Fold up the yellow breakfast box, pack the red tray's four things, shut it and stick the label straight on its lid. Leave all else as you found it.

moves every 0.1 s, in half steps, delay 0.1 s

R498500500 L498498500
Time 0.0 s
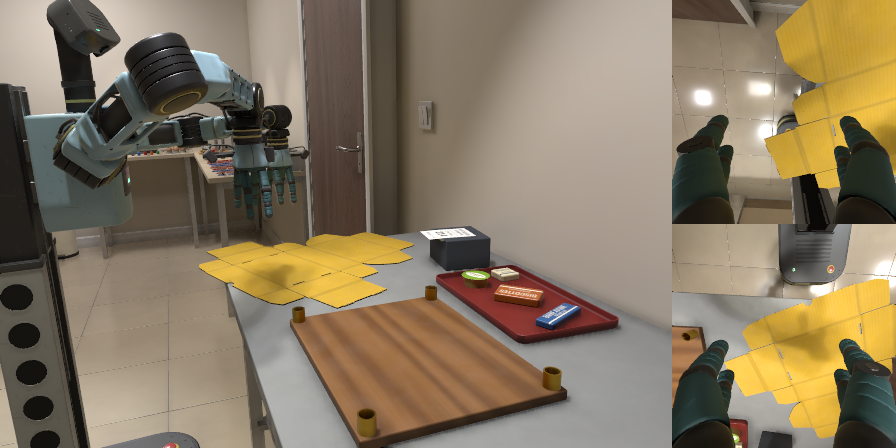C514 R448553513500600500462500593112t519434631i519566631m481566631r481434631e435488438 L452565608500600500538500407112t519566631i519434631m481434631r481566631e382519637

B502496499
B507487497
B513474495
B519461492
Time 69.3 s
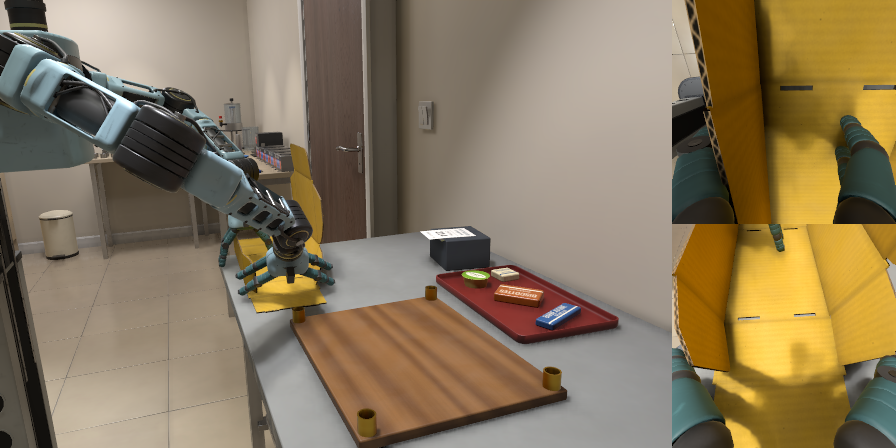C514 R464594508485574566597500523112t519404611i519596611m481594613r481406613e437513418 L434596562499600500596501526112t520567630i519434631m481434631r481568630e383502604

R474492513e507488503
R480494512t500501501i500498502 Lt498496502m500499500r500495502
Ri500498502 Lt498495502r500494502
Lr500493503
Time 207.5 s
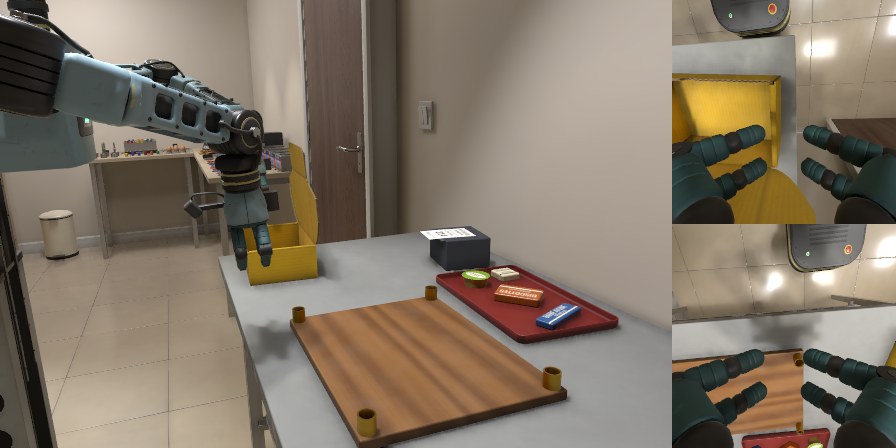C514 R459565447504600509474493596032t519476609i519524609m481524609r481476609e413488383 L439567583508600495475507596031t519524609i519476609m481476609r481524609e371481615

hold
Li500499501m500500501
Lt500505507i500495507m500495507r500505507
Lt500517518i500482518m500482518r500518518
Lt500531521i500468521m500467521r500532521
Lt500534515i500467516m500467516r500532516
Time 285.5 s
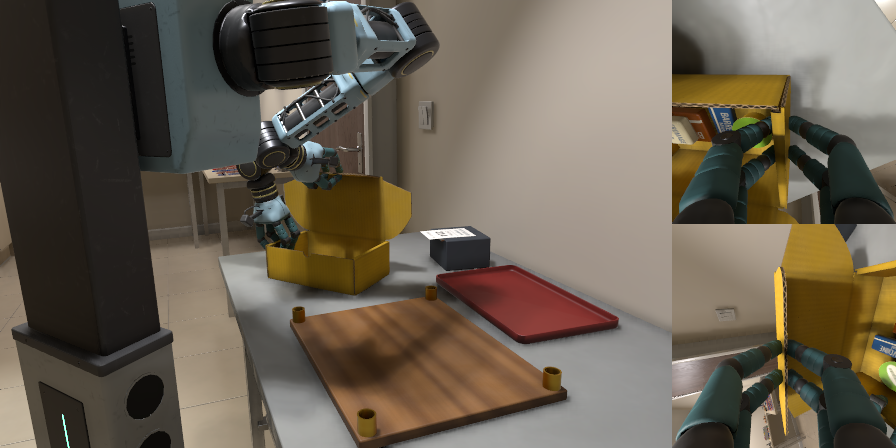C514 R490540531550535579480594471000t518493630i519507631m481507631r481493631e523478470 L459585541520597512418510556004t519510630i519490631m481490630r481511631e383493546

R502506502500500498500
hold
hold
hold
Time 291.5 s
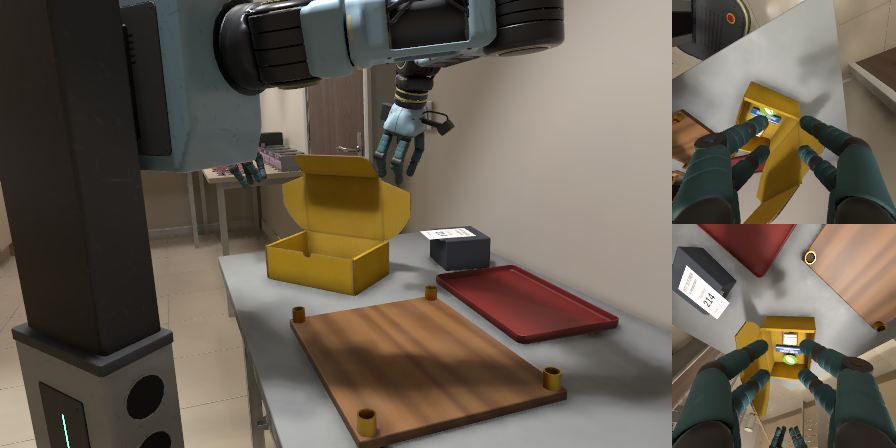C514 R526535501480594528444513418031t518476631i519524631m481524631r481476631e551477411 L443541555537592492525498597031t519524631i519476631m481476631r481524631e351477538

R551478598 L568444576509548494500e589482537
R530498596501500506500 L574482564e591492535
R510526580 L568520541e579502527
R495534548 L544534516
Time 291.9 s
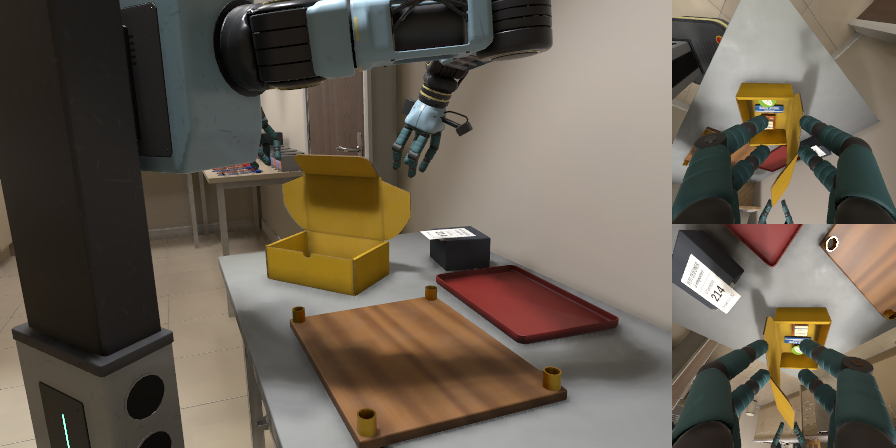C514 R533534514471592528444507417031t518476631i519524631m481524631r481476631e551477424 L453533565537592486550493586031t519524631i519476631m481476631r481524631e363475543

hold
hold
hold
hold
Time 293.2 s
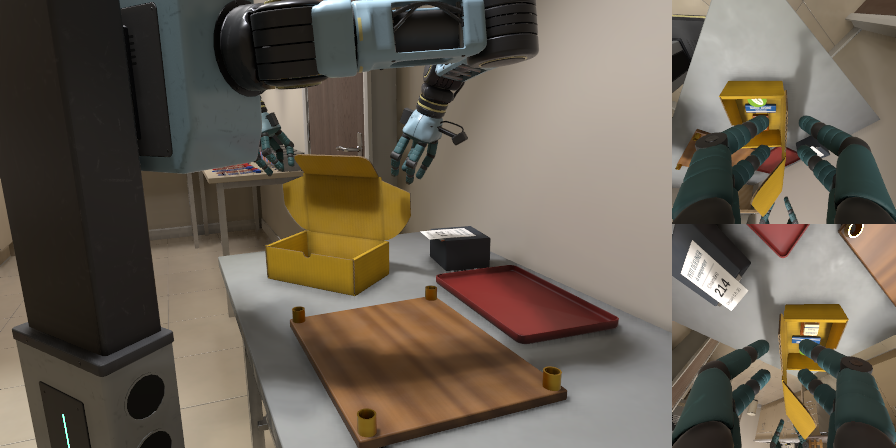C514 R531541520471592528444508417024t518480631i519521631m481521631r481479631e550479429 L458541566537592486551492585025t519520631i519479631m481479631r481521631e368477545

R480566520t500506500i500495500m500495500r500505500 L527566491t500495500i500505500m500505500r500495500
R483552516t500506500i500495500m500495500r500505500 L521554492t500495500i500505500m500504500r500495500
R484544509t500506500i500495500m500495500r500505500 L516544489t500495500i500505500m500504500r500495500
R487530505t500506500i500495500m500495500r500505500 L511530492t500495500i500505500m500504500r500495500
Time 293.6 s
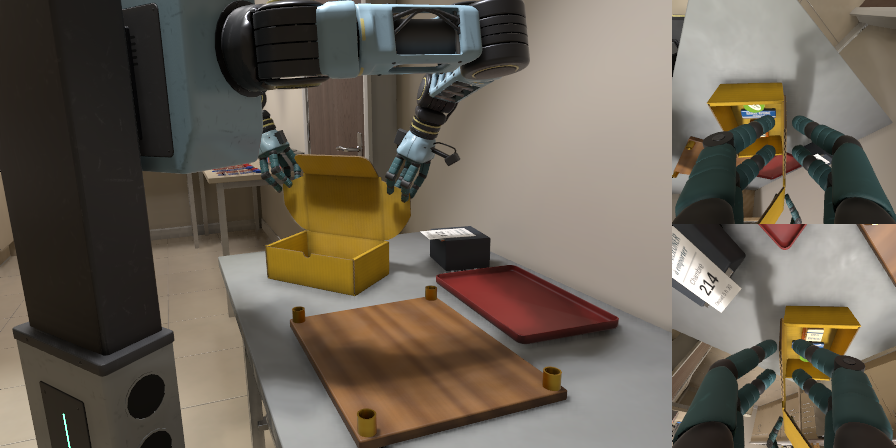C514 R528550524471592527446508416012t518487631i519516631m481516631r481484631e549482433 L462551565537592485553493585014t519514631i519484631m481484631r481516631e373481546

Rt500506500i500495500m500495500r500505500 Lt500495500i500505500m500504500r500495500
Rt500506500i500495500m500495500r500505500 Lt500495500i500505500m500504500r500495500
Rt500505500i500495500m500495500r500505500 Lt500495500i500505500m500504500r500495500
Ri500495500m500495500r500505500 L499498496t500495500i500505500m500504500r500495500
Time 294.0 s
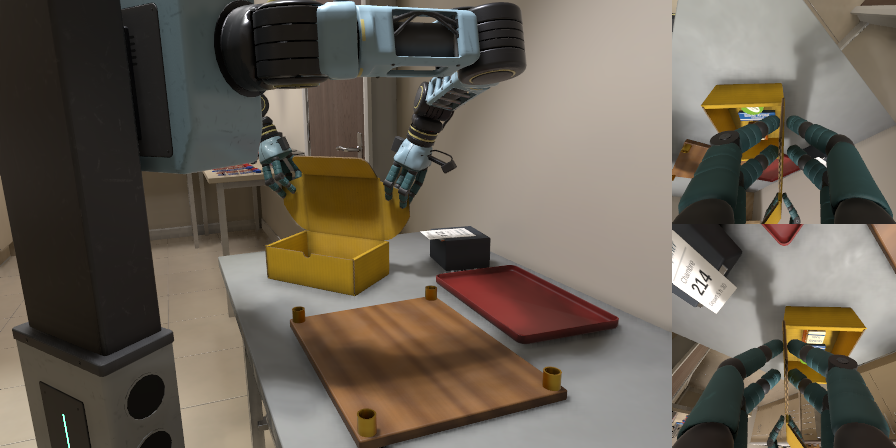C514 R527553524471592527446508416001t518493632i519510631m481510631r481490631e549483434 L463553565537592485553492585003t519508631i519490631m481488631r481510631e374482546

Rt500501499i500499500m500501500r500505500 Lt500496500i500506500m500504500r500495500
Rt500503499i500498499m500498499r500501500 Lt500500499i500500499m500505500r500495500
Rt500508496i500491495m500491496r500507496 Lt500497499i500505498m500503499r500497499
Rt500512495i500483492m500483493r500513493 Lt500492496i500512494m500510495r500491495
Rt500514492i500479489m500480489r500517490 Lt500487494i500519491m500516491r500484491
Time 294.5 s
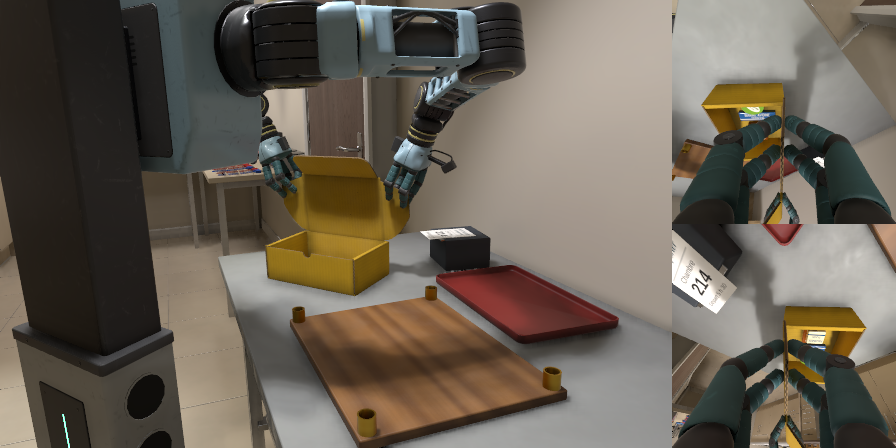C514 R527553524471592527446508416000t518495631i519509631m481509631r481494630e549483434 L463553565537592485553492585000t519507631i519491631m481491631r481506631e374482546

R498498498t500514493m500481490r500516491 Lt500486493i500521489m500518490r500482489
Lm500517491
hold
Lr500483491
R494500493502516500500 L496498493500486498500
R487500486502542502500 L492500481499458496500
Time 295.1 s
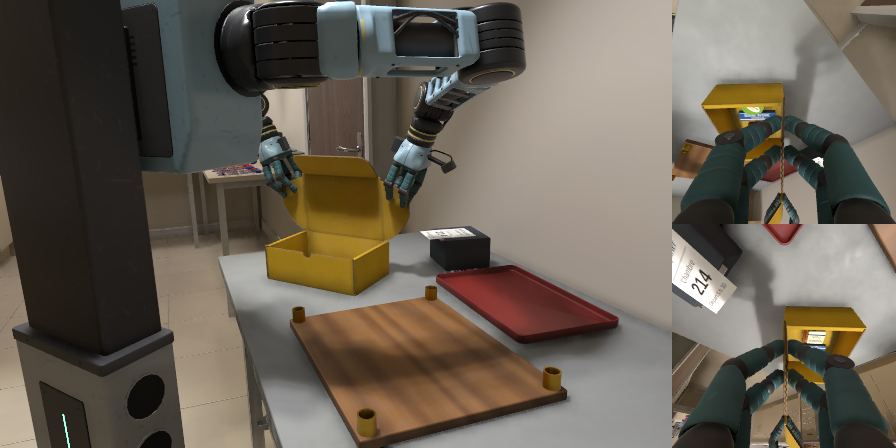C514 R527553524471592528446508416000t518495631i519509631m481508631r481494630e549483434 L463553565537592486553492585000t519506631i519492631m481492630r481506630e373482546

R479500478503568504500 L490500471497430495500e464480493
R470500473504586507500 L488500462496414493500e462474491
R466502474506594507500 L493500456496406493500
R463502479506596509500 L497500456494404491500
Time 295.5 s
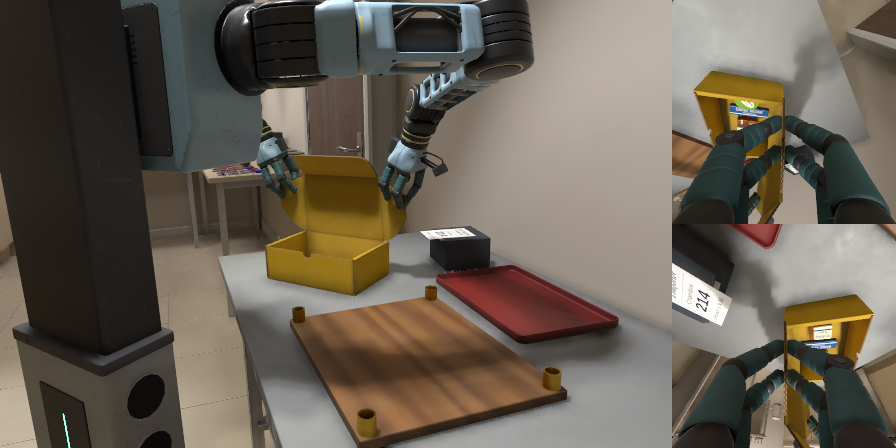C514 R525553521481591537421508439000t519495631i519508631m481508631r481494630e550481428 L462553562542591499521492597000t519506631i519493631m481492630r481505630e367479545

R460502484506598509500 L503500456494404491500
R459502490506598509500e497494517 L508500458494404491500
R456502495507598507500e493498536 L514500458496404491500
R457502499509596506500 L516502460500404488500
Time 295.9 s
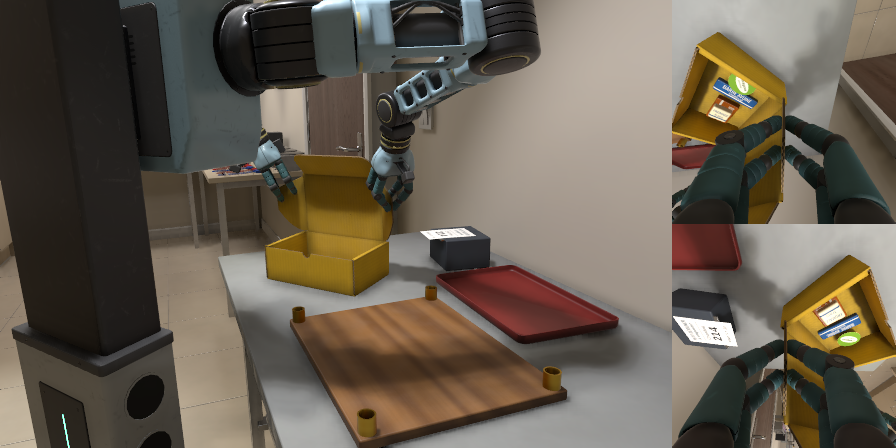C514 R520553519499590545401505486000t519495631i519508631m481508631r481494630e550480429 L462553556541590517471495596000t519506631i519493631m481492630r481506630e368477545

R455504501513596505500 L521504461503404485500
R455506501515594505500 L523504461505404483500
R454512495524588499500 L518510458510412478500e577530509
R454522485537574492500 L508520451522426469500
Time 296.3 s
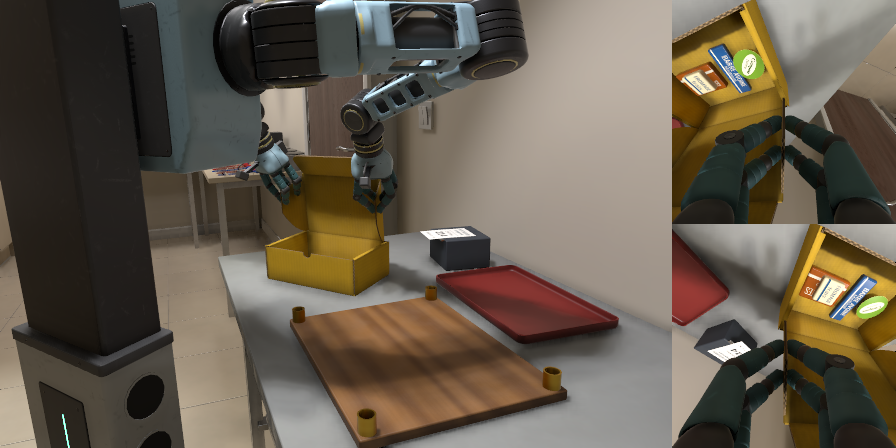C514 R514554519519587545406502535000t519495631i519508631m481508630r481494630e548483438 L464554550533587537428497570000t519506631i519493631m481492630r481506631e378481546

R456532474550556484500 L496530448535446462500
R460542465558534476500e472570542 L485540448547466458500
R465550460561516471500e469574537 L480548451552482457500
R469556459563506467500e464584534 L478554453557494458500
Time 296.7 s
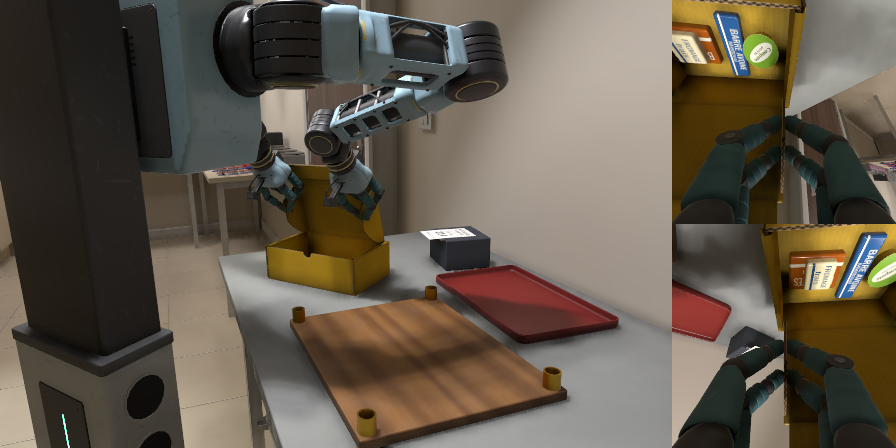C514 R508559516541572556420498560000t518495631i519508631m481508631r481494630e544492445 L464559544534572560412502547000t519506631i519493631m481492630r481505630e386490546

R475550466553502471500 L480548461550498465500
R481534477537500480500 L488532472534500475500
hold
hold
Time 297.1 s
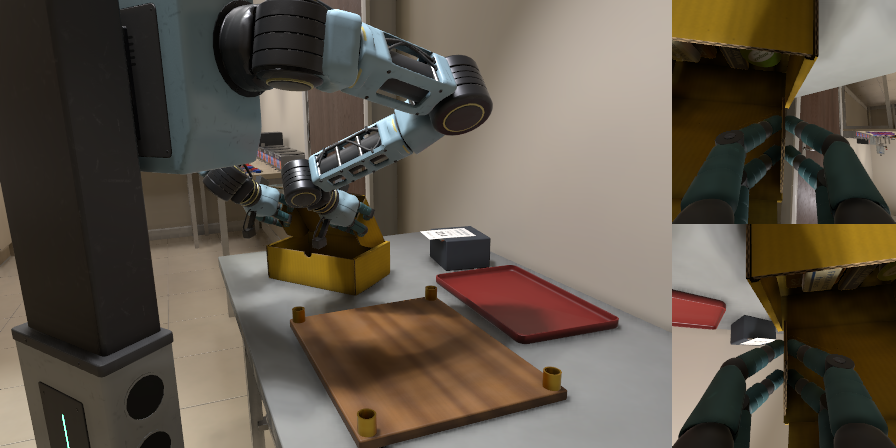C514 R505565511550549571421493560000t518495631i519508631m481508630r481494630e540502448 L461565539543549576412506546000t519506631i519493631m481492630r481505631e391500544

hold
hold
L500498498
Rt500507497i500490496m500491496r500508497
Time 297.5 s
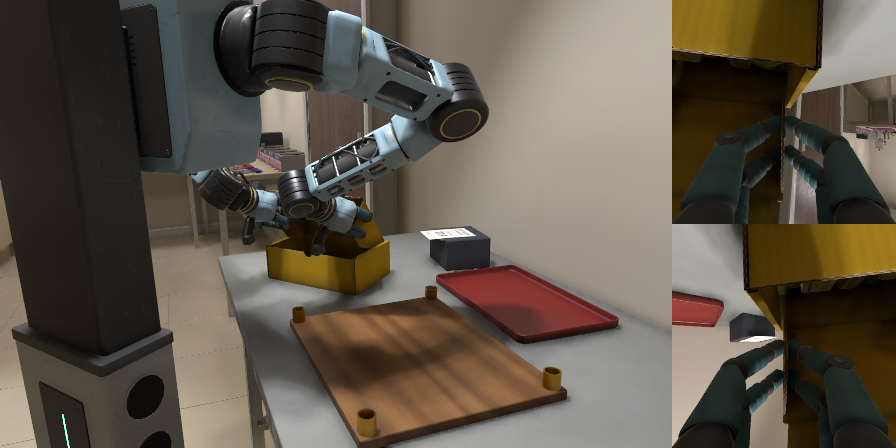C514 R505565511550547572420493560000t518495631i519508631m481507630r481494630e539502449 L461566539544547577412507546000t519506631i519492631m481492630r481506631e391501543

Rt500501500i500500499m500500499r500500501
Rt500498500i500502500m500502500r500498500
Rt500496500i500504500m500504500r500496500
Rt500488499i500510500m500510500r500489499
Rt500480498i500514500m500515500r500481499
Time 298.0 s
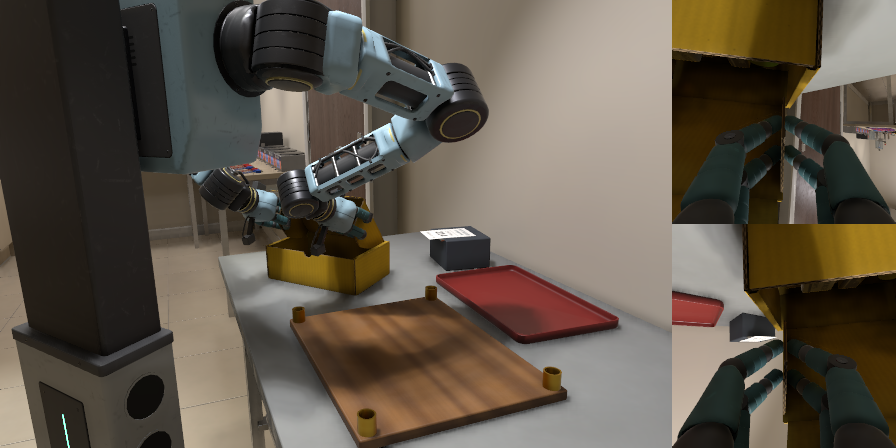C514 R504565511550547572420493560004t518491632i519512631m481511631r481490631e539502449 L461566539544547577412507546000t519506631i519493631m481492630r481506631e391501543

Rt500481498i500511500m500512500r500486500
Rt500486498r500493500
Rt500498501
Rt500504501
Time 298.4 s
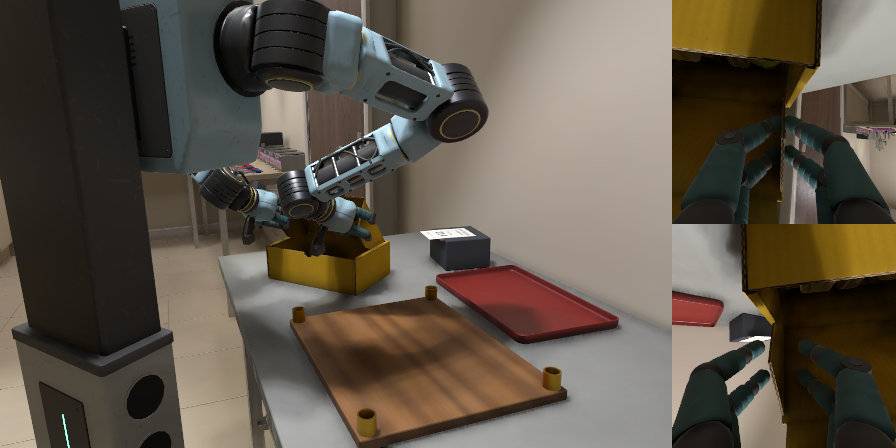C514 R504565511550547572420493560037t518470630i519523631m481523631r481476630e539502449 L461565539544547576412507546000t519506631i519493631m481492630r481505631e391501543

Rt500506501
Rr500500501
hold
hold
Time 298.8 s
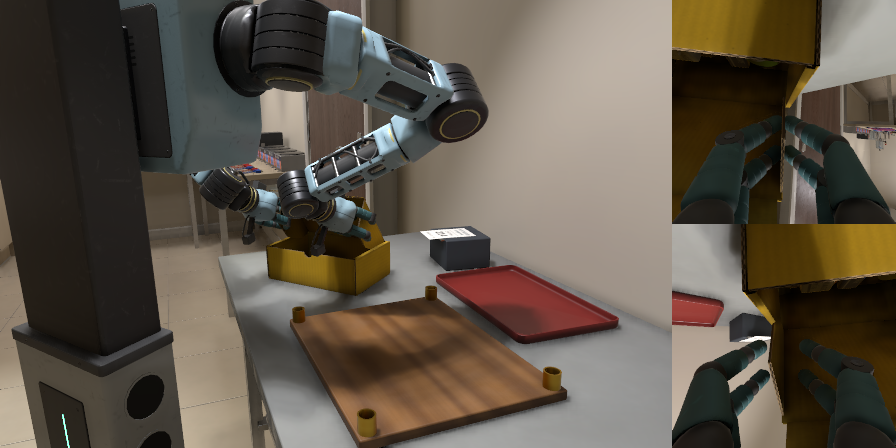C514 R504565511550547572420493560032t518476631i519524631m481524631r481476631e539502449 L461565539544547576412507546000t519506631i519493631m481492630r481505631e391501543

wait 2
R491496487
R479492468
R465486450 Lt500488494i500519490r500483490
R457484439
R462484444
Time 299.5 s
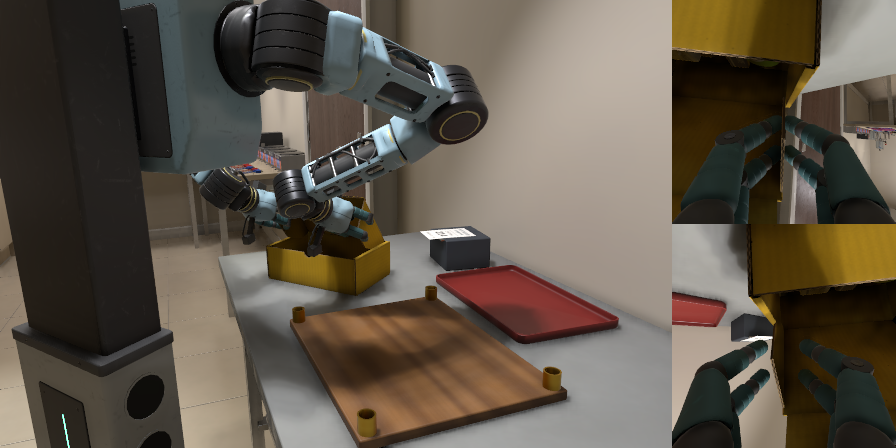C514 R501564507550547572420493560032t518476631i519524631m481524631r481476631e539504448 L461565539544547576412507546000t519506631i519493631m481492630r481505631e391501543

R474490462
R504494471496500503500e514506469
R544496465489500506500e543490420
R580500453482500512500e564468375
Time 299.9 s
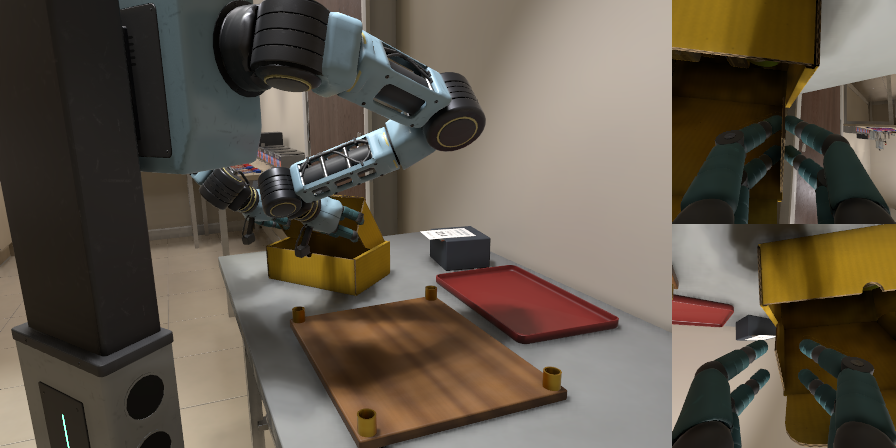C514 R498563501550548572420493560032t518476631i519524631m481524631r481476631e540505445 L461565539544547576412507546000t519506631i519493631m481492630r481505630e391500543

R604506450478500513500e566452354
R612498467469500519500e555436350
R610476500456502525500e544416375
R593446524446498534500
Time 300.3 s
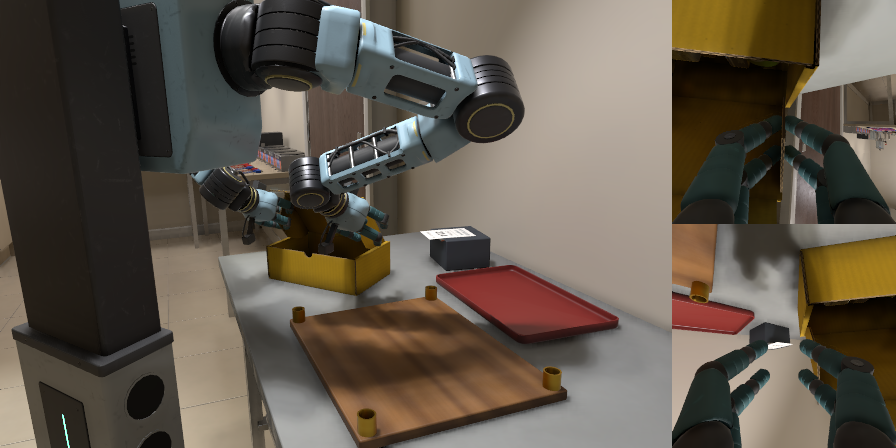C514 R514564494546561565421495561032t518476631i519524631m481524631r481476631e550497423 L461565538544547576412507546000t519506631i519493631m481492630r481505630e391500543

R561420530439494539500
R520402520437490543500
R482388502435486544500
R442388494443484540500
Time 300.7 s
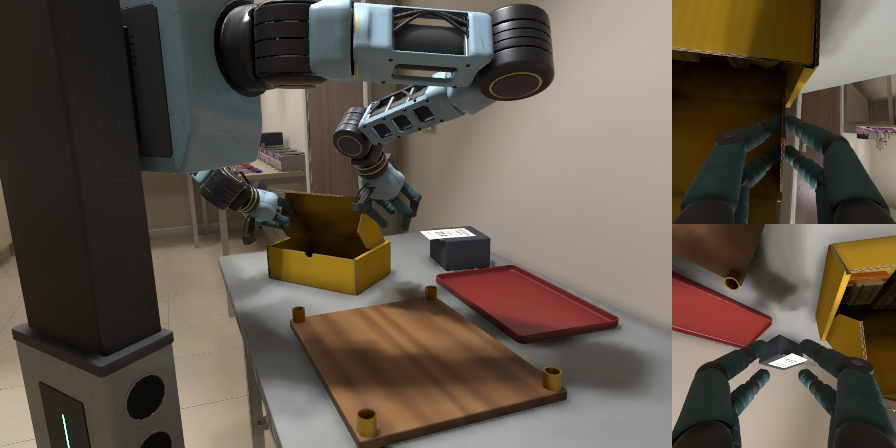C514 R524554497531585542420500560032t518476631i519524631m481524631r481476631e552483417 L461565539544547576412507546000t519506631i519493631m481492630r481505630e391501543

R403400495453486532500
R376420505468490521500e481448600
R358438515e472458622
R354460526e456464637
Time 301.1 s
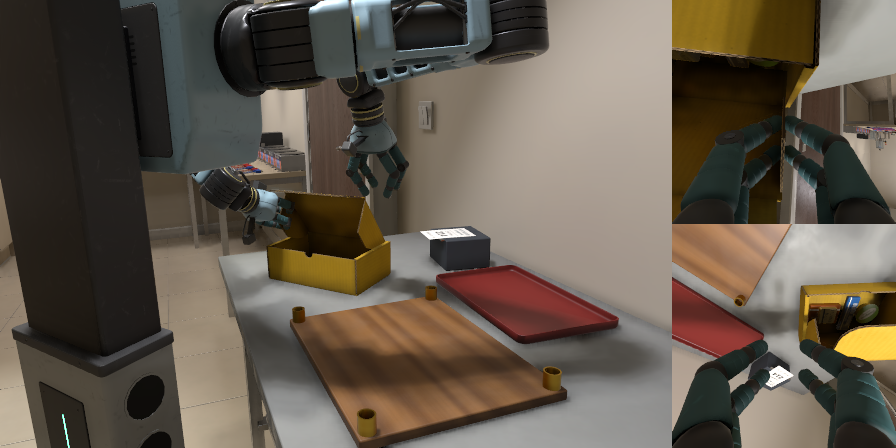C514 R510539497513597523416499554032t518476631i519524631m481524631r481476631e550475428 L461565539544547576412507546000t519506631i519493631m481492630r481505630e391501543

R353480540494498501500
R356500554
R358512564
R382526561
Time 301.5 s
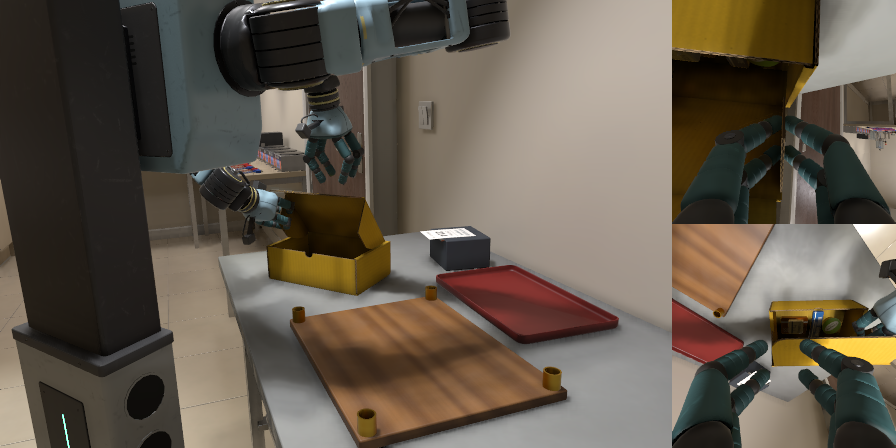C514 R489535504512597519415500553032t518476631i519524631m481524631r481476631e541472451 L461565539544547576412507546000t519506631i519493631m481491630r481505630e392500543

R420540547
R460550533505500497500
R488554519514500491500
R500546510518500490500e487510515
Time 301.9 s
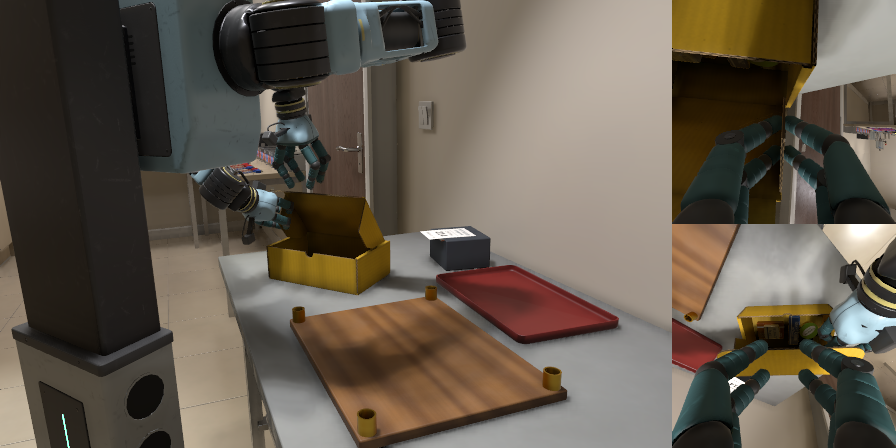C514 R476541512513597519415500553032t518476631i519524631m481524631r481476631e533475461 L461566539544547576412507546000t519506631i519493631m481491630r481505630e392500543

R501528504516500491500e495506507
R500512500509500496500e496498503
Lm500518491
hold
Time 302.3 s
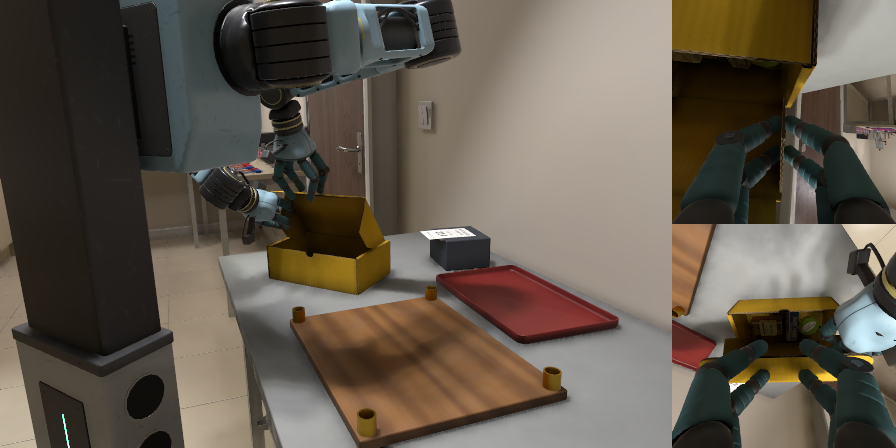C514 R477545513517595527416500554032t518476631i519524631m481524631r481476631e532475462 L461566539544547576412507546000t519506631i519493631m481491630r481505630e391501543

R500500498r500500499
hold
Lt500494498i500510496m500510496r500491496
Lt500500501i500499500m500500499r500499500
Lt500502500i500498500m500498500r500502500
Lt500504500i500496500m500496500r500504500
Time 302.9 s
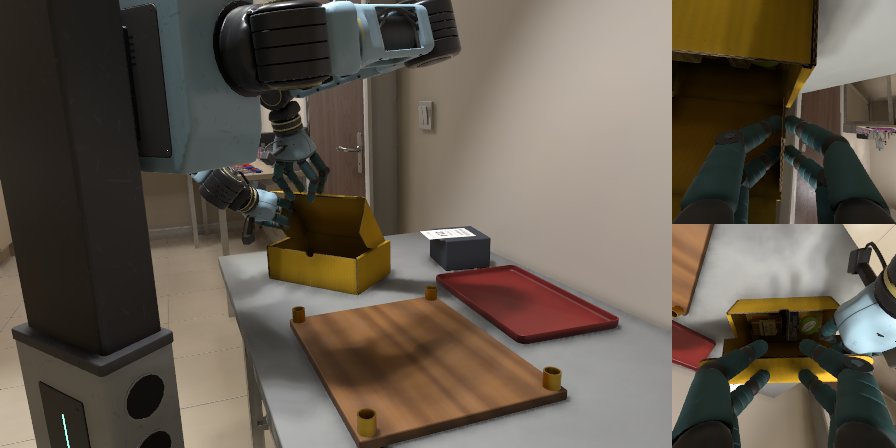C514 R477546513517595527416500554032t518476631i519524631m481524631r481476630e532475462 L461565539544547577412507546001t519508632i519491631m481489631r481507631e391501543

Rr500500501 Lt500511499i500490500m500490500r500511500
Lt500525499i500479500m500478500r500523500
Lt500535498i500470500m500469500r500532500
Lt500536498i500466500m500466500r500535500
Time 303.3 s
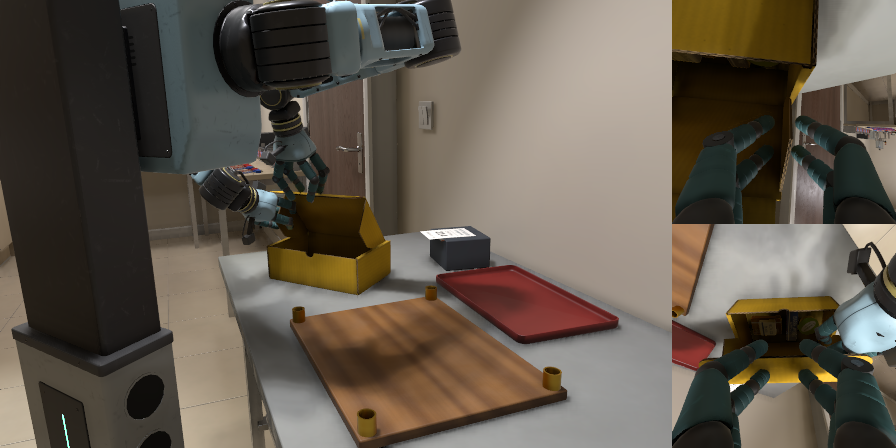C514 R477546513517595527416500554032t518476631i519524631m481524631r481476631e532475462 L461565539544547577412507546042t519531631i519473632m481471631r481526632e392501543

Lt500521499i500475499m500477499
Lt500508500m500488499
Lt500501501
Lm500498500
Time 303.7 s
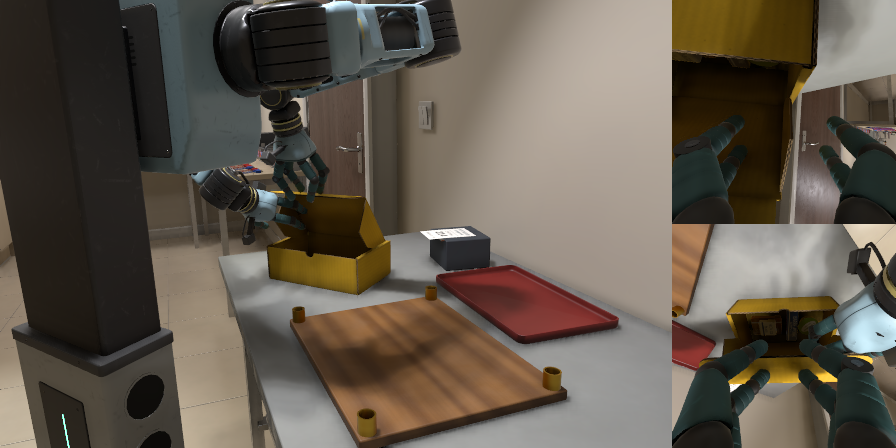C514 R477546513517595527416500554032t518476631i519524631m481524631r481476631e532475462 L461565539544547577412507546087t519552631i519449631m481449631r481551631e392501543

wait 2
L493496487
L481492467
L471486447e488526492
L464484434e483538489
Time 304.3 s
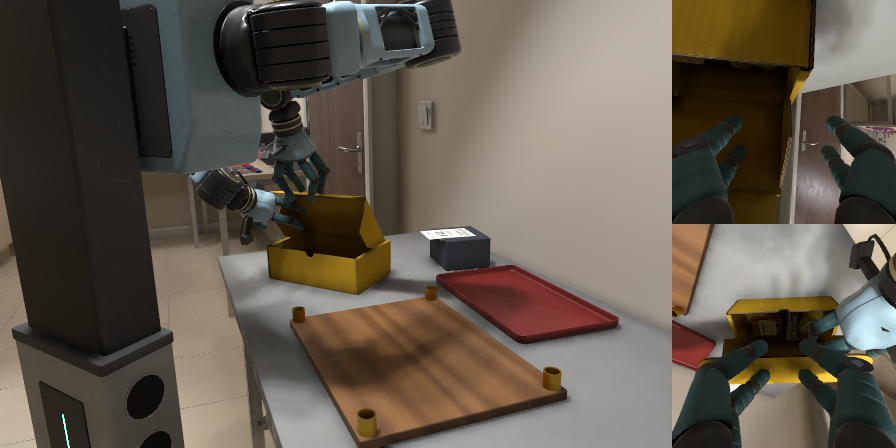C514 R477546513517595527416500554032t518476631i519524631m481524631r481476631e532475462 L459565535544547577412507546087t519552631i519449631m481448631r481551631e391502543

L468484441e481540488
L478490460
L472494491496500503500e463508499
Rr500499499 L451496522489500508500e424480509
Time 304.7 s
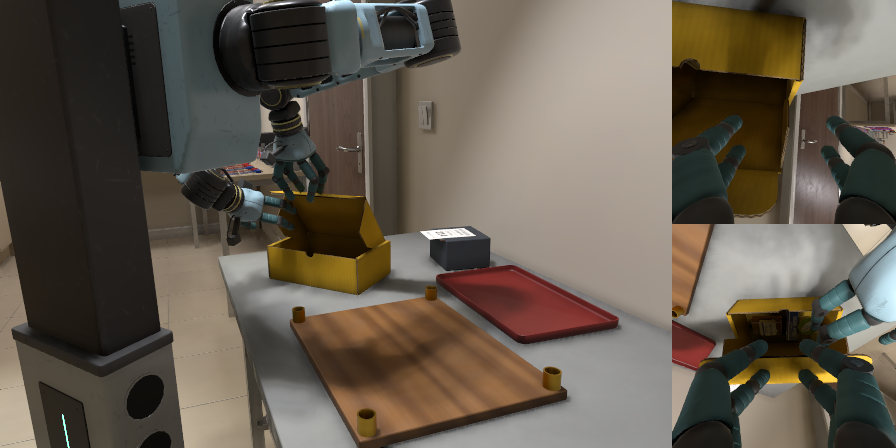C514 R477546513517595527416500554032t518476631i519524631m481524631r481476631e532475462 L455563528544547576412507546087t519552631i519449631m481448631r481551631e388507542

L428500549484500511500e379462508
L417506566478500515500e353452499
Rr500499500 L427500580473500518500e356432493
L450482594464500524500e375416487
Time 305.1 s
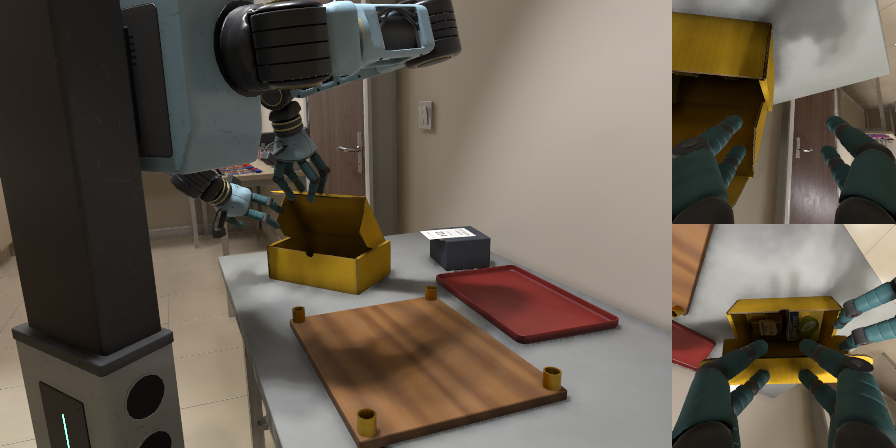C514 R477546513517595527416500554032t518476631i519524631m481524631r481475630e532475462 L444564537540558571411505546087t519552631i519449631m481448631r481551631e369500543

L480464602457510531500
Rr500500501 L509456604456528535500
L528456598460554535500
Rr500500501 L538462586468576531500
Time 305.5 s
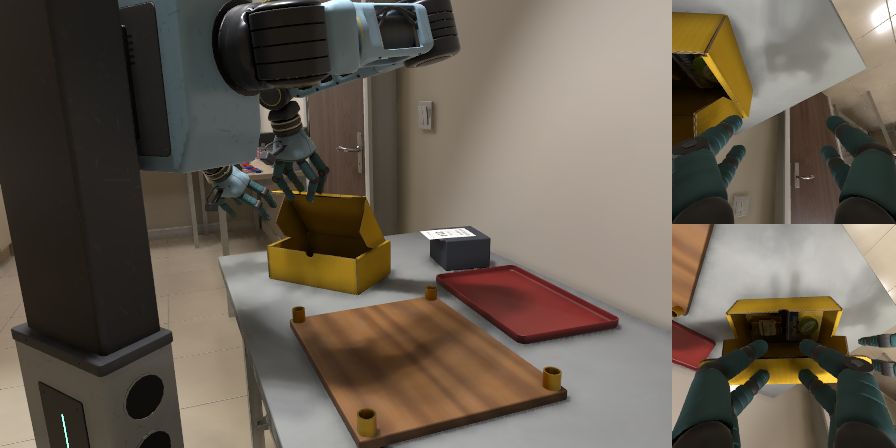C514 R477546513517595527416500554032t518476631i519524631m481524631r481476631e532475462 L442560553534579552417499555087t519552631i519449631m481448631r481551631e356486541

L540468578477592527500
L545472572483600526500
L560482574495604527500
Rr500501500 L584494571509606533500
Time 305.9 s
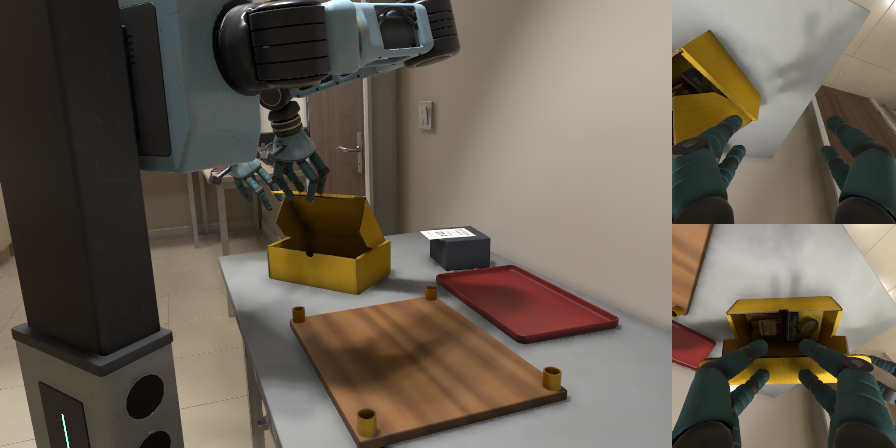C514 R476546513517595527416500554032t518476631i519524631m481524631r481475631e532475462 L449557564539589524453497588087t519552631i519449631m481448631r481551631e357478541

L605510566524604536500e644484536
L620522559536598538500e669494529
L629532551544592538500
L632538547548588537500
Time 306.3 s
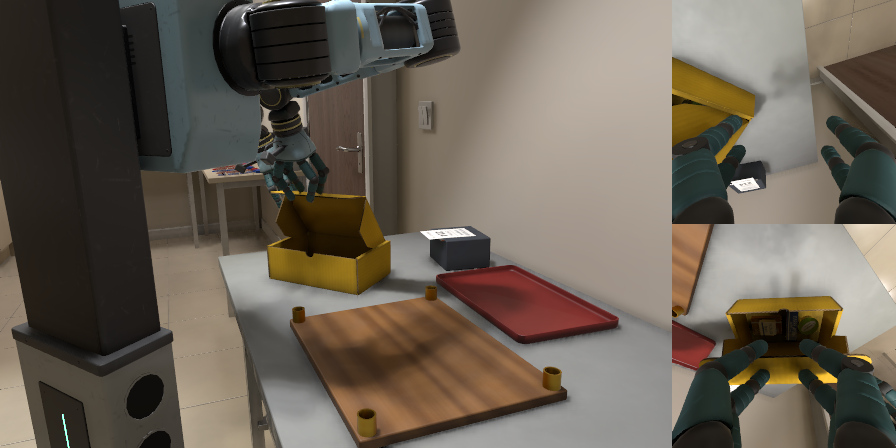C514 R477546513517595527416500554032t518476631i519524631m481524631r481476631e532475462 L465559575532593518506479598087t519552631i519449631m481448631r481551631e380476546

L628540527544578534500
Rr500500499 L619540502536560525500
L609538474526540517500
L596538452
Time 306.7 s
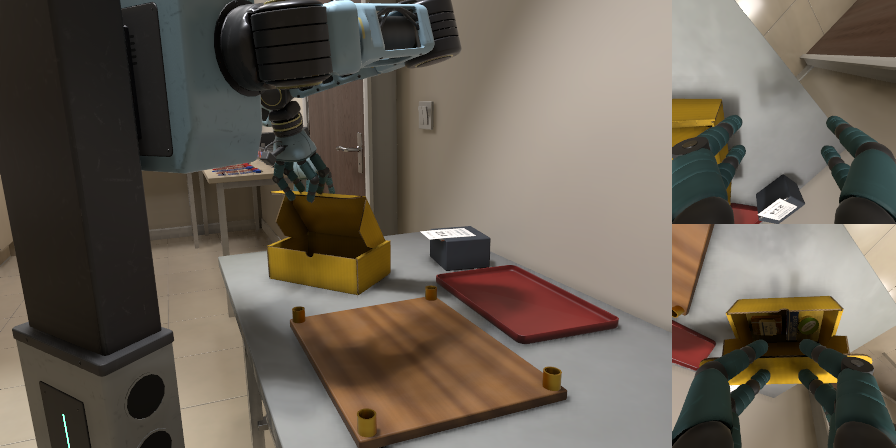C514 R477546513517595527416500554032t518476631i519524631m481524631r481477631e532475462 L484565579526593526543465583087t519552631i519449631m481448631r481551631e403482544

L589538437507512505500e592536463
L582536432e588534460
L581536428
Rr500499501 L579534429502500500500
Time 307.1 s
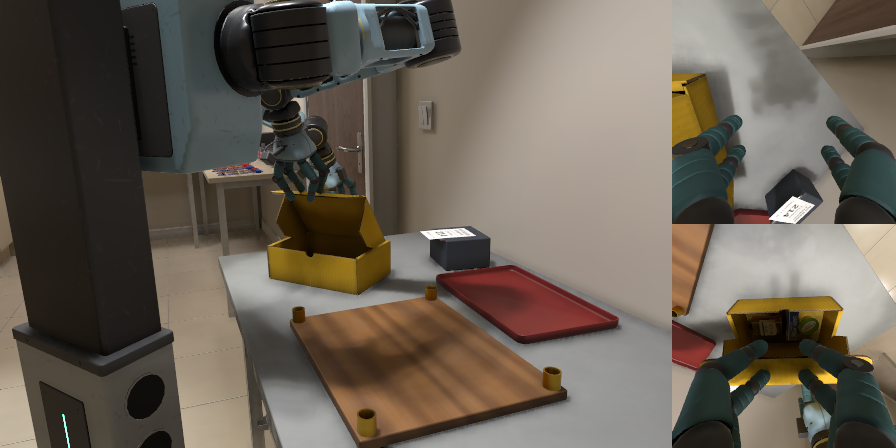C514 R477546513517595527416500554032t518476631i519524631m481524631r481476630e532475462 L498570570525593527548464580087t519552631i519449631m481448631r481551631e416486538

L567528439
L543518459
hold
L506502491
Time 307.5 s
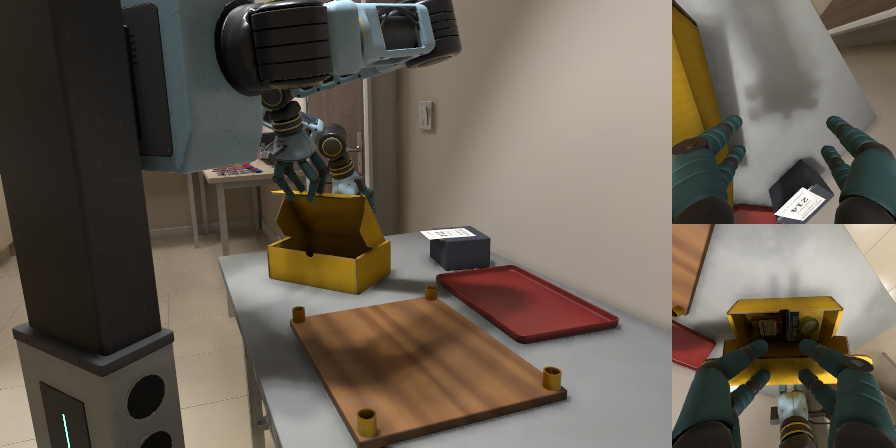C514 R477546513517595527416500554032t518476631i519524631m481524631r481476631e532475462 L506574562525593528548463580087t519552631i519449631m481448631r481551631e424491532

hold
hold
hold
R504502501504498497500 L492502489500498500500
R509506502507496494500 L486508482500496500500
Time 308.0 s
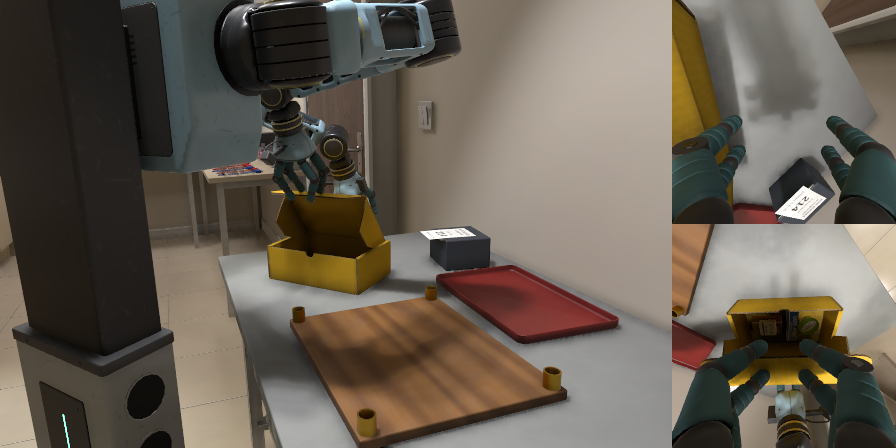C514 R477546513517595527416500554032t518476631i519524631m481524631r481476631e532475462 L507574562525593528547463580087t519552631i519449631m481448631r481551631e424491532

R508514500518496488500 L486508482
R504522497527496482500 L489504488
R498530492536498478500
R496534491540498478500
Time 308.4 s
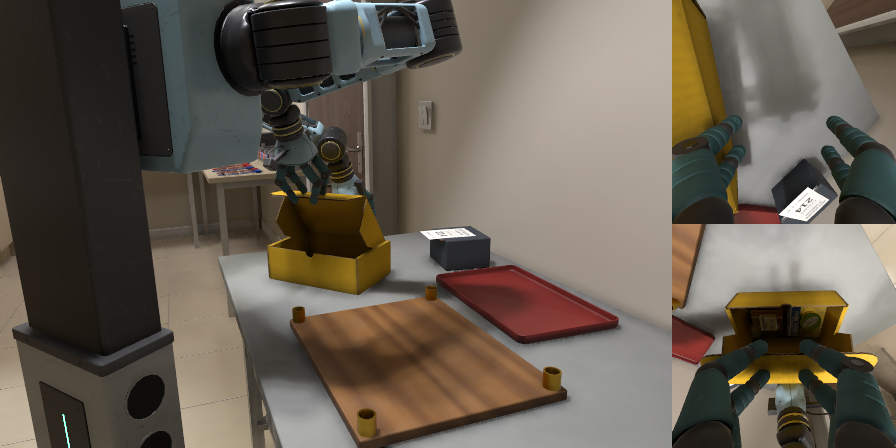C514 R478548513522591536415501552032t518476631i519524631m481524631r481476631e531476463 L505575560525593529546463581087t519552631i519449631m481448631r481551631e423490533

R493544487538500478500r500499500
R491552487533500481500
R492560489520500490500
R494566493506500499500m500500501
